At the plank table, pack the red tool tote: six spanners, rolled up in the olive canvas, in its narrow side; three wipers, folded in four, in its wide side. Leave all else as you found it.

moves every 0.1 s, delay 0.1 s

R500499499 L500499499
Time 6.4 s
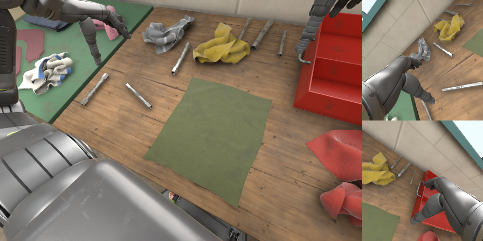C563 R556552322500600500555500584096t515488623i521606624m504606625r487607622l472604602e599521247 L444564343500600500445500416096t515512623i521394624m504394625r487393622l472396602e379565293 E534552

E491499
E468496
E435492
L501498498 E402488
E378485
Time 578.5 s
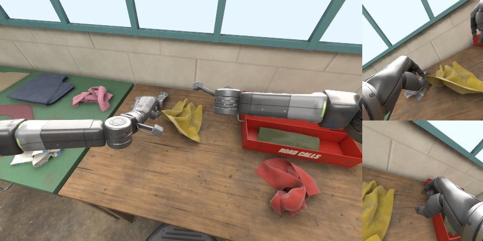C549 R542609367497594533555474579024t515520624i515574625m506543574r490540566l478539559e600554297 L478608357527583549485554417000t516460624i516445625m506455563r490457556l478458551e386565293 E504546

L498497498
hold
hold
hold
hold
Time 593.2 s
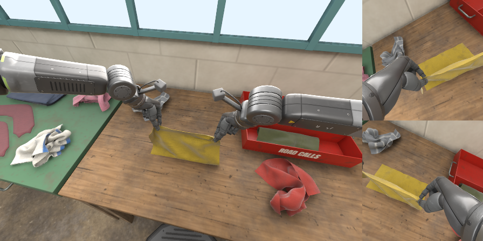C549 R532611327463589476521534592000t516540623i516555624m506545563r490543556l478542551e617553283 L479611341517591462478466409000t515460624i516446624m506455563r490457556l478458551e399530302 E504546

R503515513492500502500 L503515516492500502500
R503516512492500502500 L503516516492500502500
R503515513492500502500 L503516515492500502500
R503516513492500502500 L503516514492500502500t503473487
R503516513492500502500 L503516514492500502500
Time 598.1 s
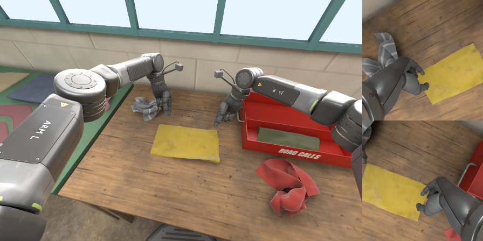C549 R537623353455567442516570569014t515527624i515567625m507544575r490540566l479539559e598561297 L485623370509568428484429431014t515473625i515433626m507456574r490460566l479461560e443556318 E504546

hold
R498500495502500499500 L498501493502500500500i499501500
R495502490504500498500t500502500i500498500 L496502487505501500500t500498500i499502500e472486499
R493503485507499496500t501506499i501495499m500500499r500500499 L494503478508501500500i500502500e460479496
R491505481509498495500t500502500i500498500r500500499 L493504472510501500500t500497500i500503500e457477492
R490505479509498495500t500503499i500497499 L493505469510501499500t501494499i501505499
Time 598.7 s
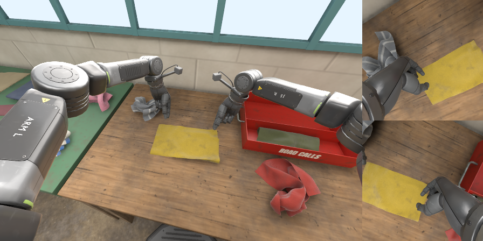C549 R536624349457572445518566573011t515529624i515565625m507544574r490540566l479539559e601561295 L484624365508573432483434427012t515472625i515434626m507456574r490460566l479461560e432550317 E504546

R490506479509498495500t501510497i501490497m500500497r500500498l500501498 L494506469510502499500t500497500i500503500
R491506480510498495500t500499500i500500501m500500501r500500501l500500501 L494506470510502499500t500495499i500505499
R491506479510499496500t500504499i500496499m499500500r500500499l501500500 L494506469511502500500t500490497i501510497m500500497r500500497l500500498
R491506479509499496500t499495502i499504502m499500502r500500501l501500501 L494506469510501500500t500498499i500502499m499500500r499500500l500500499
R492506480509498495500t500498501i500499500 L494506471509502500500t501495499i501505499m500500498r500500499l500500498e479497490
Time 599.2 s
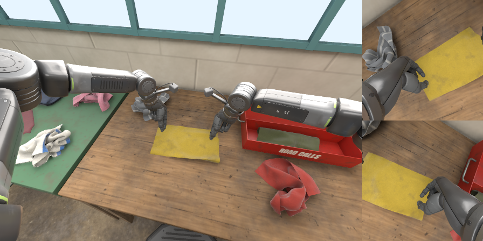C549 R531628340466584458520551584003t515534623i516560625m506543574r490540565l479539559e606559292 L481628351508585447481449416001t515465624i516442624m507456573r490460565l479461559e414541312 E504546

R493508483507498496500t501507499i501492498m500500499r500500499l500500499 L495509476508501500500t500504501i499496501m500500502r500500502l500500501e481507492
R495510486506499497500t500500501i500501500m501500500r500500501l500500501 L496511482507501500500t500496499i500504499m500500499r500500499l501500500e485511494
R497513488504499497500t501508498i501493498m500500499r500500499l500500499 L497512486505501500500t499504502i499496502m500500502r500500501l500500501e492510497
R497512489504499498500t499497501i499505502m500500501r500500501l500500501 L498511487505501501500l500500501e495506498
R497512490503499498500t500505499i500497499m500500499r500500499l500500499 L498512488504501501500
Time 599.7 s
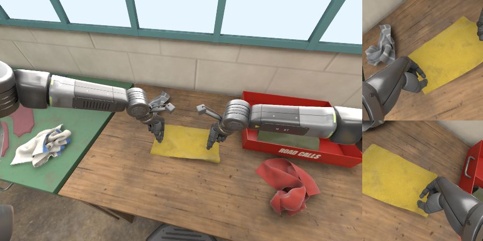C549 R529633332473591468521538590000t516536624i516557624m506544574r490540565l479539559e606561292 L478633340507591459479461410000t515462623i516444624m506456573r490460565l479461559e406543308 E504546

R498511491503500498500t499496501i499505501m500500501r500500501l500500501 L498511490503501500500t500502500i500498500
R499509493 L499509493502500500500
R499507495 L499507495
R500505497t500498501i500502501 L500505497
R500503498 L500503498
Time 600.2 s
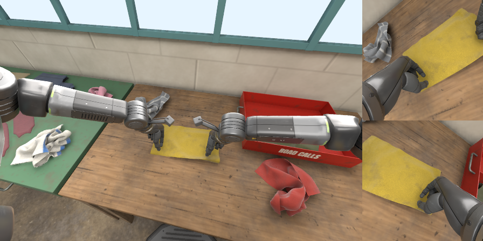C549 R528639329475592471522534591002t515534624i516560625m506544574r490540566l479539560e606564292 L477639336506593464478466409004t515467624i516440625m506456575r490460566l479461560e404546308 E504546

hold
hold
hold
R500500497 L500500498
R499501495i499500500 L499501496e495506498
R499501492e500499501 L499500494e494508497
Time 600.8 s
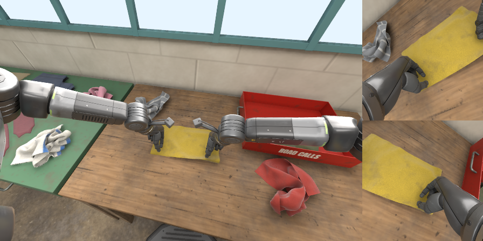C549 R528640328475592471522534591004t515533625i516560625m506544574r490540566l479539560e606564292 L477640336506593464478466409004t515467624i516440625m506456575r490460566l479461560e404547308 E504546

R498500490 L499500493e494508497
R498500489 L499499493
R498500489 L499499493
R499500489 L499500493
R499500490i499502501 L499500493
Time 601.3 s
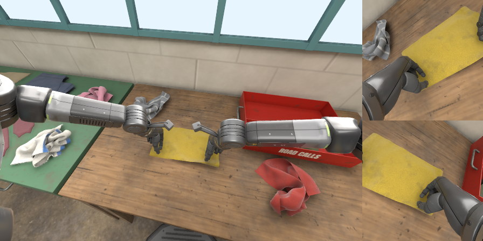C549 R527640324475592471522534591003t515533625i516559625m506544574r490540566l479539560e606564292 L477640333506593464478466409004t515467624i516440625m506456575r490460566l479461560e402549307 E504546

R499500490 L499500493
R499500489i499502500 L499499494
R498501489 L499499493
R498501490 L500499493i499499501
R499500493
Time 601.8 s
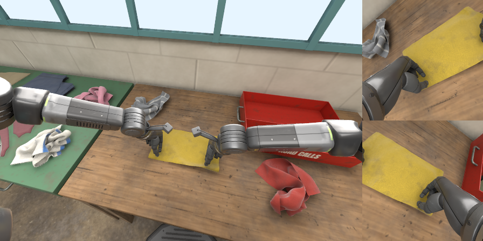C549 R526640319475592471522534591003t515533625i516560625m506544574r490540566l479539560e606565291 L476640330506593464478466409004t515467624i516440625m506456575r490460566l479461560e401549306 E504546

hold
Ri499502501 L500500499
hold
Ri499503501
R501498499501502499500t500499500i499504501 L499498499501502500500t500501500i499498499
R502495500501505499500i499504500 L499495501501506500500
